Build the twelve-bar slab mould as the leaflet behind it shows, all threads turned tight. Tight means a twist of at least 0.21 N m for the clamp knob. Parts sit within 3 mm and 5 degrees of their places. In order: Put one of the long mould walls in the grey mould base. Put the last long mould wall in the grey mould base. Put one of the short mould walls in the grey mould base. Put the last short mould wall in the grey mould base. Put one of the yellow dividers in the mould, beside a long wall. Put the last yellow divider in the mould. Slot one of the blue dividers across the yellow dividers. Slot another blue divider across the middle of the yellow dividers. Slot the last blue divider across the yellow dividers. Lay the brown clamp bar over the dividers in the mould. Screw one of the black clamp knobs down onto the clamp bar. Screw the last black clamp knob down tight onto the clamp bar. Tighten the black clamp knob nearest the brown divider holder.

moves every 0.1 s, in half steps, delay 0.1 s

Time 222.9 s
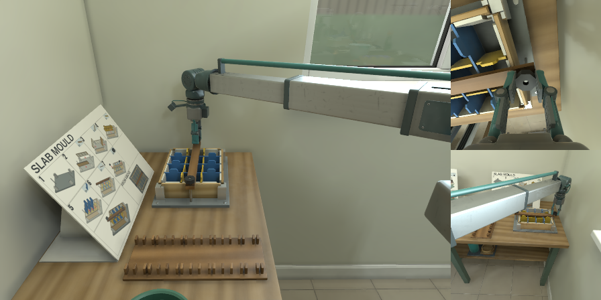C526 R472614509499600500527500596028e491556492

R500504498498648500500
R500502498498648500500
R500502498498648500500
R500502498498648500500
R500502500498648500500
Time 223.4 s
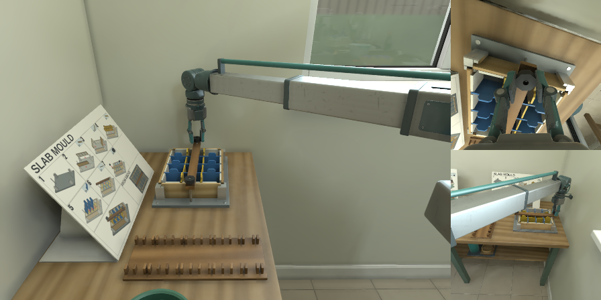C526 R472615508500600501594500535028e491556492

R500502500498648500500
R500502500498648500500
R500502500498648500500
R500502500498646502500
R500502500498646502500
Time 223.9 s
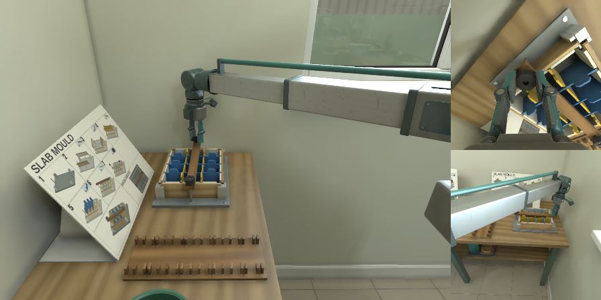C526 R472615508500600500569500427028e491556492

R500502500498646502500
R500502500498642500500
R500502500498618500500
R500502500500586500510
R500500500500548500500
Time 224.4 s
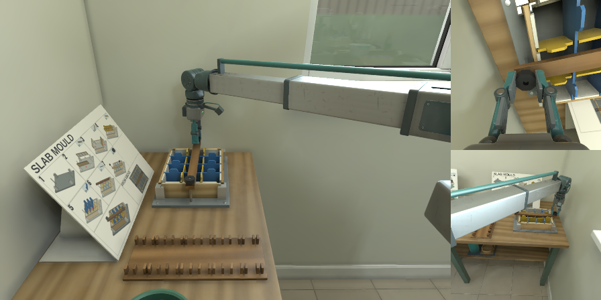C526 R472615509500600500475500403028e491556492

R500500500500514500500
R500498500498474500500
R500498500498440500500
R500498500500402500500
R500500500500374502500
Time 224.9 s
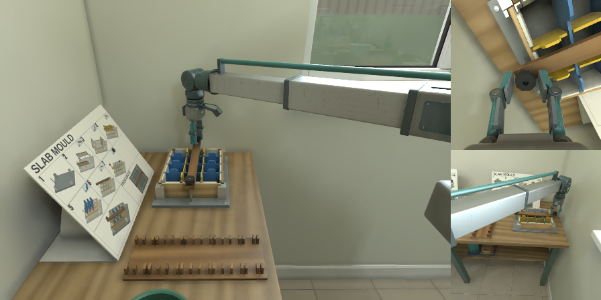C526 R472615508500600499469499405038e491556492

R500500500500358502500
R500500500500350502500
R500500500500348500500
R500500500502348500500
R500500500502348500500
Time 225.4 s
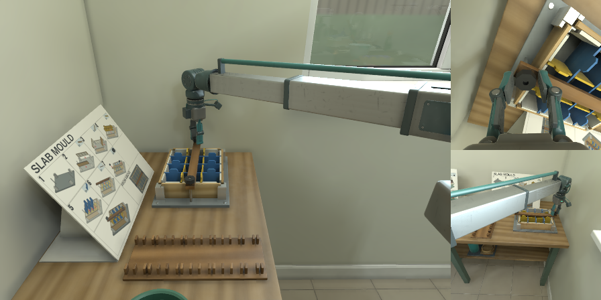C526 R472615508499600499561500421038e491556492

R500500500500348500500
R500500500500348500500
R500500500500348500500
R500500500500348502500
R500500500500348502500
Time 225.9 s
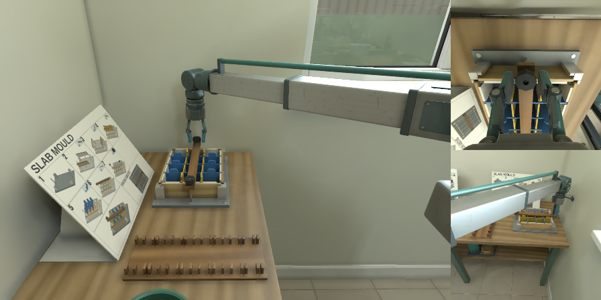C526 R472615508500600500598500517038e491556492

R500500500500348500500
R500500500500348500500
R500500500502348500500
R500500500500354500500
R500500500500378500500
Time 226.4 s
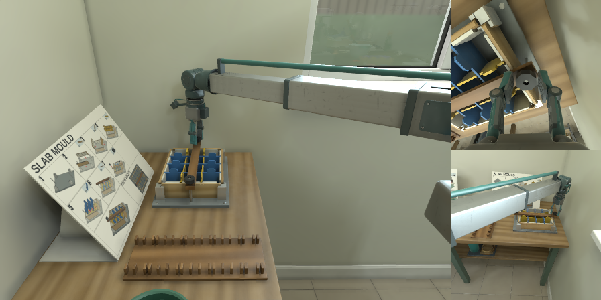C526 R472615508500600499540501591038e491556492

R500500500500412500486
hold
R500500500500486502500
R500500500500526500500
R500500500500560500500
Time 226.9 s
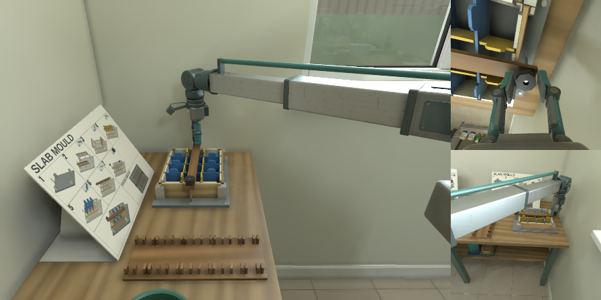C526 R472614508500600500472500596031e491556492

R500500500500598500500
R500500500500626500500
R500500500500642500493
R500500500498650498500
R500500500498652500500
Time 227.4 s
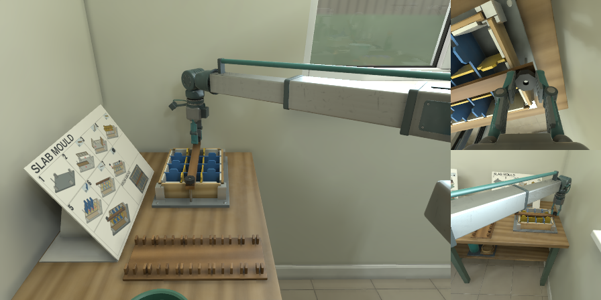C526 R472615509499600500537500593030e491556492

R500500500498652500504
R500500498500652500500
R500500498500652500500
R500500498500652500500
R500500500498652500500
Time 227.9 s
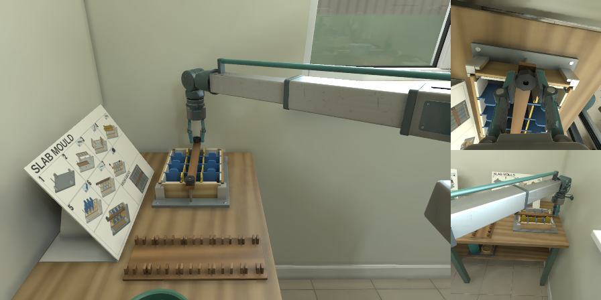C526 R472615509500600500598500521029e491556492

R500500500498652500500
R500500500498652500500
R500500498498652500500
R500500498498652498500
R500500498498652498500
